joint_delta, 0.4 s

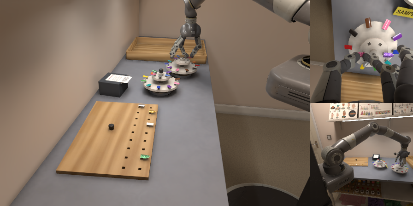R joints -1 65 -33 59 9 76 -95, 748 -185 129, -3 -3 -100, 70 72 -4, 5, tips 0 -16 176, 30 100 174, 0 13 178, -30 102 173. Torso joints 778. Base. Camera -113 880 580, 63 -59 -50, -67 -74 2

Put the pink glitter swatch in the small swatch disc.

R501503502501503493502495t500505498i500500500m500492497r500500500 B500500500
